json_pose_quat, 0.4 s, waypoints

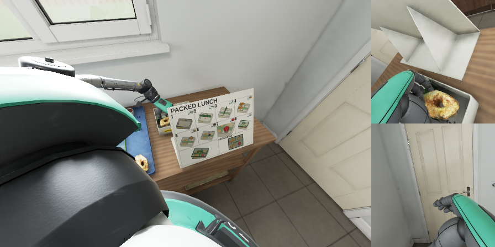R 472 -161 1376, 67 44 -60, 69 -65 30, 96, tips 15 -12 123, 21 106 124, 4 106 125, -13 107 122, -28 104 102. L 371 452 927, -1 -1 -100, -39 92 -1, 39, tips 15 -8 124, 15 -79 125, 6 -45 64, -10 -43 57, -22 -41 52. Base. Head 40 48. Camera 66 51 1455, 50 43 -75, 64 -77 -1
{"right": {"position": [0.472, -0.161, 1.376], "rotation": [0.044, -0.793, -0.413, -0.445], "gripper": 0.096, "thumb": [0.015, -0.012, 0.123], "index": [0.021, 0.106, 0.124], "middle": [0.004, 0.106, 0.125], "ring": [-0.013, 0.107, 0.122], "little": [-0.028, 0.104, 0.102]}, "left": {"position": [0.371, 0.452, 0.927], "rotation": [0.003, 0.199, -0.980, 0.003], "gripper": 0.039, "thumb": [0.015, -0.008, 0.124], "index": [0.015, -0.079, 0.125], "middle": [0.006, -0.045, 0.064], "ring": [-0.010, -0.043, 0.057], "little": [-0.022, -0.041, 0.052]}, "base": [0.000, 0.000, 0.000], "head": [0.699, 0.838]}

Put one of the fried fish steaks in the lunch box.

{"right": {"rotation": [0.044, -0.793, -0.413, -0.446]}, "left": {"position": [0.371, 0.453, 0.897], "rotation": [0.005, 0.200, -0.980, 0.001], "gripper": 0.023, "thumb": [0.015, -0.016, 0.124], "index": [0.016, -0.073, 0.125], "middle": [0.006, -0.044, 0.064], "little": [-0.021, -0.040, 0.053]}}
